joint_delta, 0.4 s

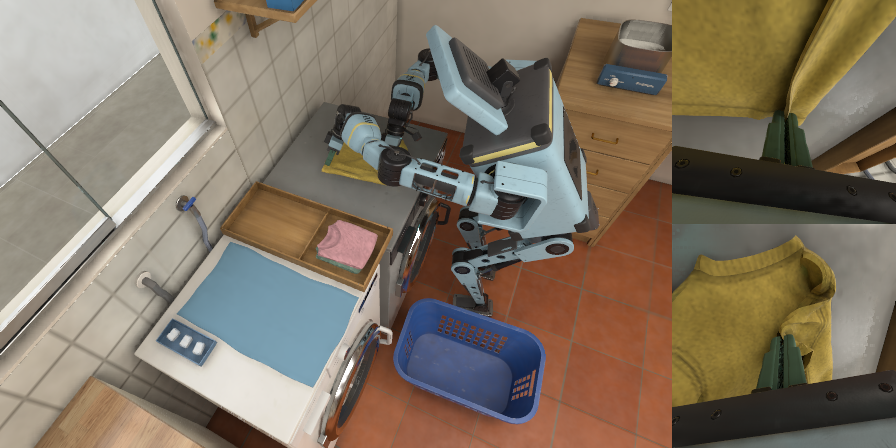R joints 120 26 -86 111 -94 66 -93, 465 30 879, 9 47 -88, 0 88 47, 2. L joints 128 -2 -99 52 70 -89 57, 695 58 878, 36 33 -87, -11 94 31, 3. Torso joints 321. Base. Camera 250 1072 2023, 24 -53 -82, -95 -28 -10

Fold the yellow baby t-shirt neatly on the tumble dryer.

R499511500516497499506499 L499499500499500500500501 B500500500
